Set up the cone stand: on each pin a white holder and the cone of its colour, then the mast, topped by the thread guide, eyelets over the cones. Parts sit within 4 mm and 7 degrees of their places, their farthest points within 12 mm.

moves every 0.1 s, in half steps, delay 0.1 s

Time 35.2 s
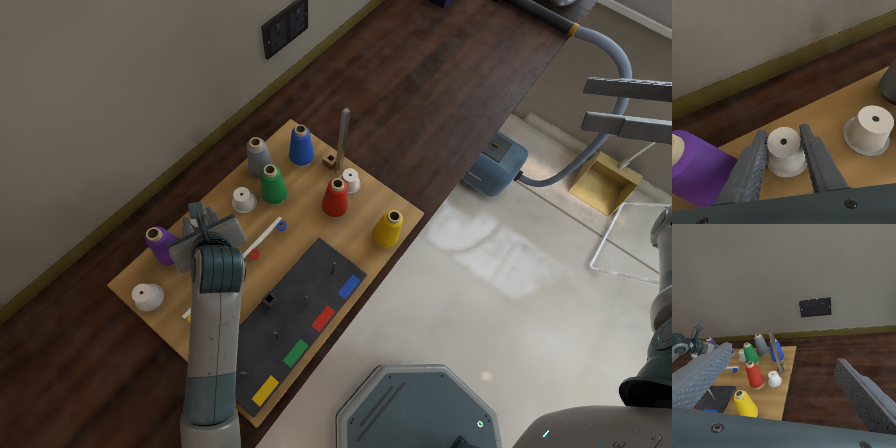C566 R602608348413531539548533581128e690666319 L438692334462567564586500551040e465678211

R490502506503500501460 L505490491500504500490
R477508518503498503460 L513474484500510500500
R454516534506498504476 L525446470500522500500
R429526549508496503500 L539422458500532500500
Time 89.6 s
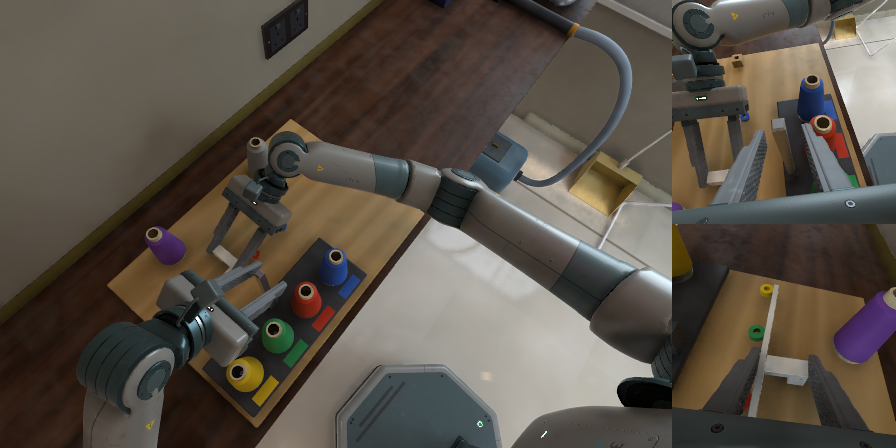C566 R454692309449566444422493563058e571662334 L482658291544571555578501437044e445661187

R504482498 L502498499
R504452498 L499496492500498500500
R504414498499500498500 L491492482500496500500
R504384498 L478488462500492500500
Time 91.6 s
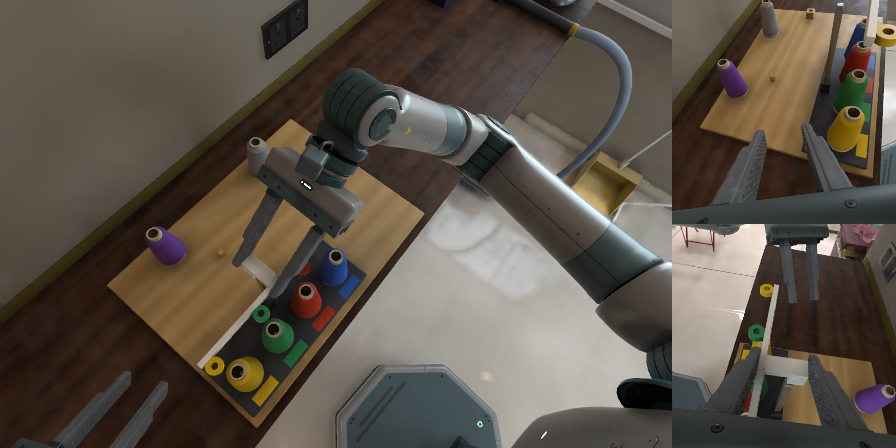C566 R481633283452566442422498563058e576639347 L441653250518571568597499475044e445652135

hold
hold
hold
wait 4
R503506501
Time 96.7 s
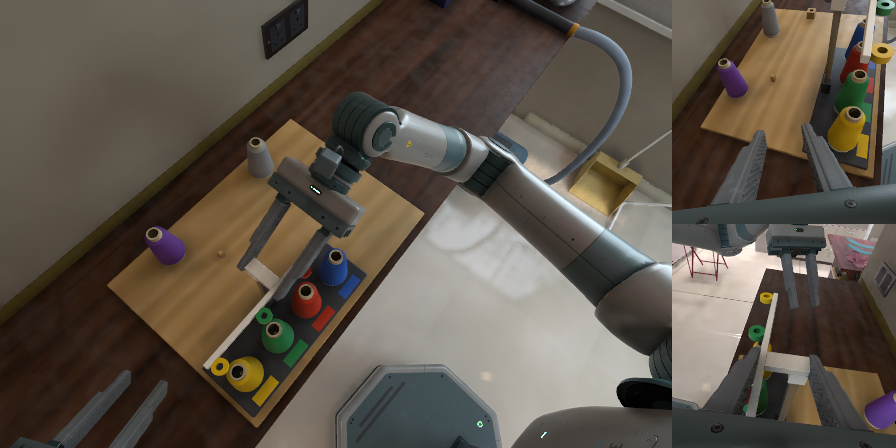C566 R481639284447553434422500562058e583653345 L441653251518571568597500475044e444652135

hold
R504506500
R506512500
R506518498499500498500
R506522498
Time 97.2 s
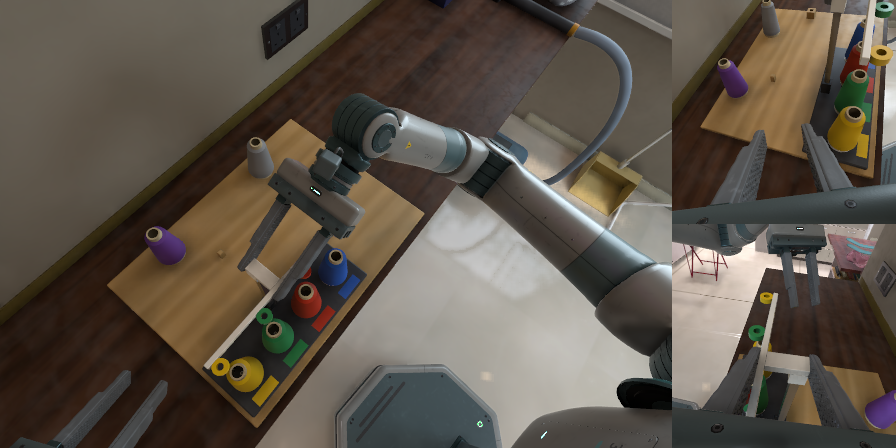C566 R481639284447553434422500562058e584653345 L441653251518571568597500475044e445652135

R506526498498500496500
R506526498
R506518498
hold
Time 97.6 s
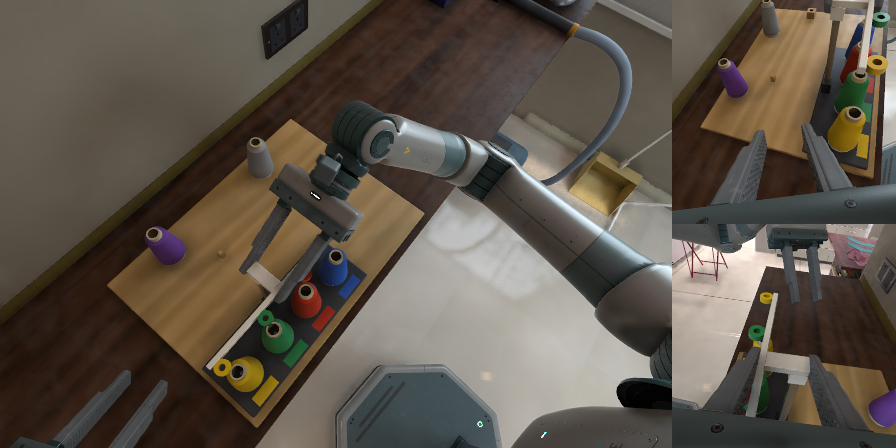C566 R481642283447552433422501563058e585655345 L441653251518571568597500475044e444652135

hold
hold
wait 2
R504508498
R504500498501500497500e494502496
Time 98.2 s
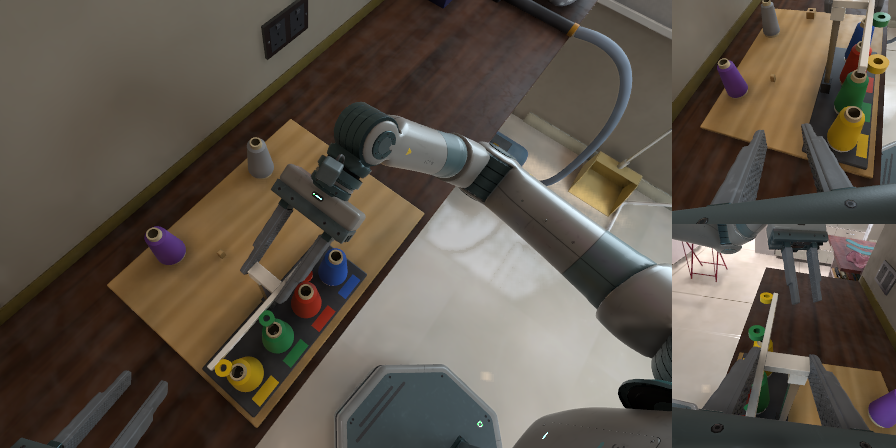C566 R482642283447552433422500563058e585656345 L441653250518571568597500475044e445652135

R504498498
hold
hold
hold
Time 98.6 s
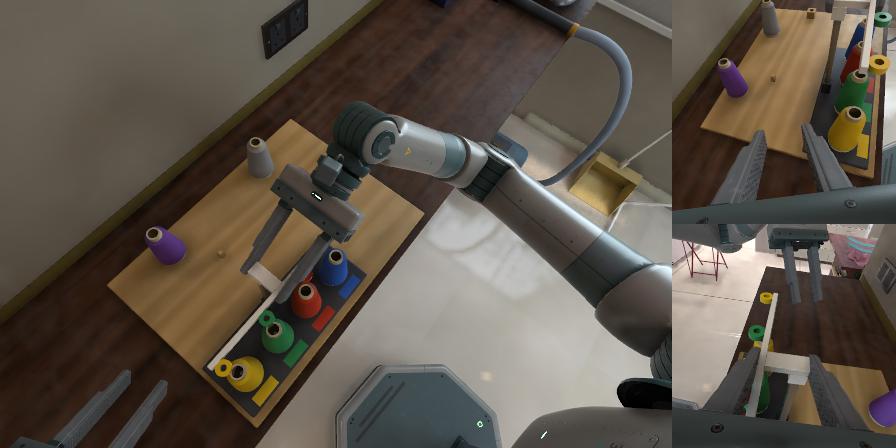C566 R482642283447553434422501563058e585656345 L441654251518571568597500475044e445652135

R504498498500500500524
R504500498
hold
R504496500
R507484506
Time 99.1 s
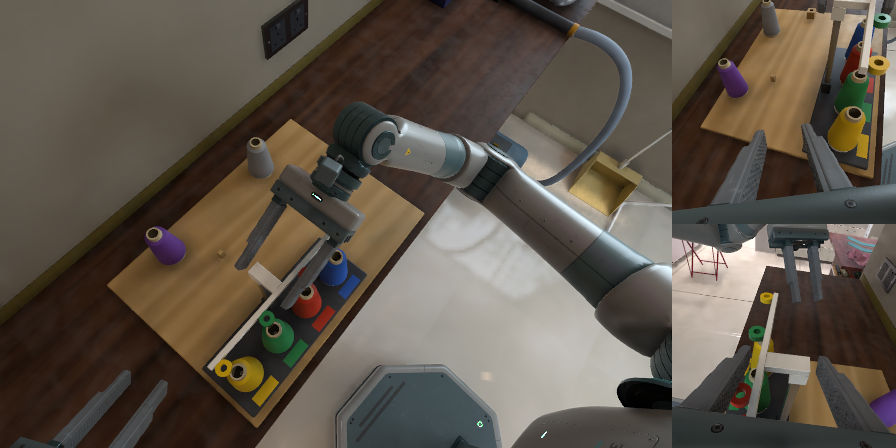C566 R482643283447553434422501563082e585656345 L441653251518571568597500475044e445652135

R514468514
R531446533
R548428554
R562420572
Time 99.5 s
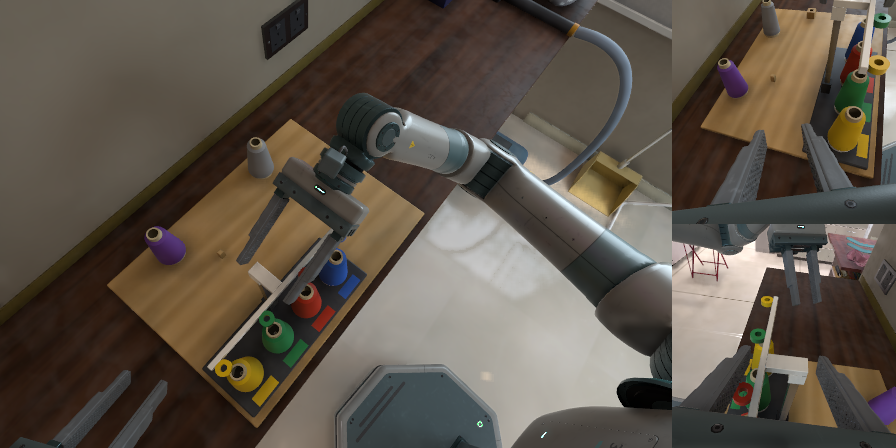C566 R483638285447553434422501563082e585653346 L441654251518571568597500475044e445652135

R565420579
R555436566
R541452548
R526472526
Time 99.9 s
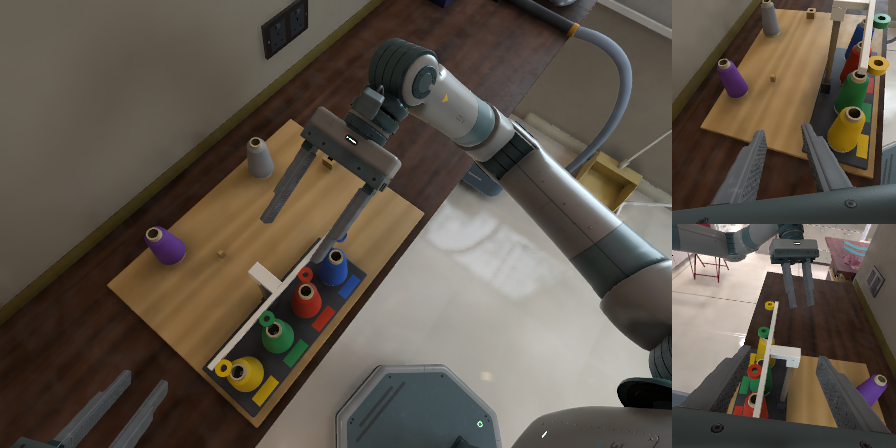C566 R493626297447553434422501563082e593645351 L441653251518571568597500475044e445652135

hold
hold
hold
hold
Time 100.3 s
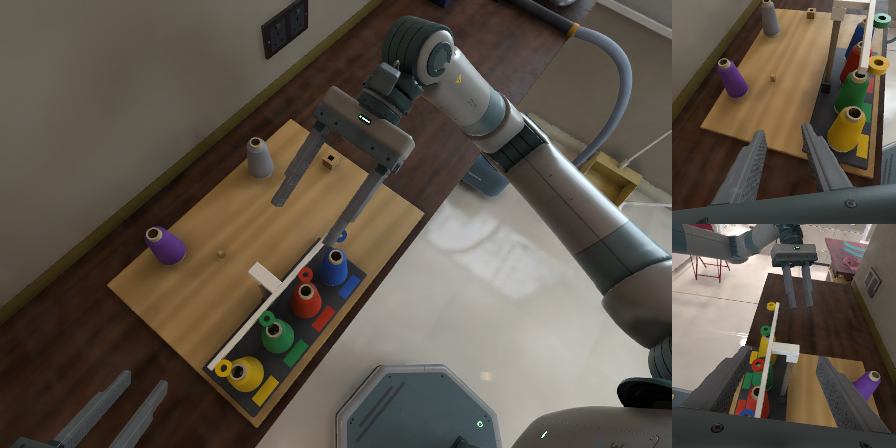C566 R496623301447553434422501563082e595643353 L441653251518571568597500475044e445652135

hold
hold
hold
hold
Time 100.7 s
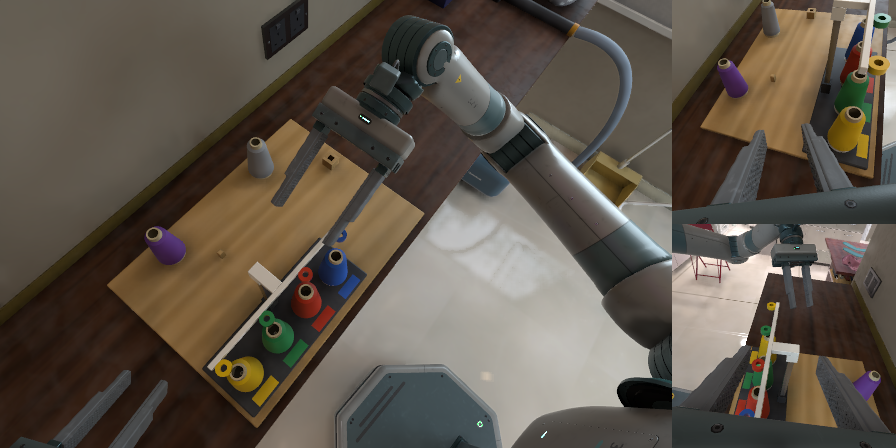C566 R496622301447553434422501563082e595643353 L441653251518571568597500475044e445652135

hold
hold
hold
hold
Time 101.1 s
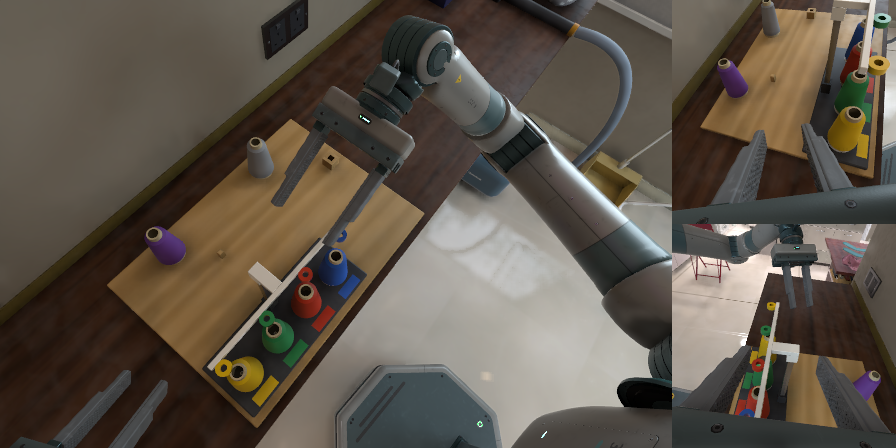C566 R496623301447553434422501563082e595643353 L441653251518571568597500475044e445652135

done
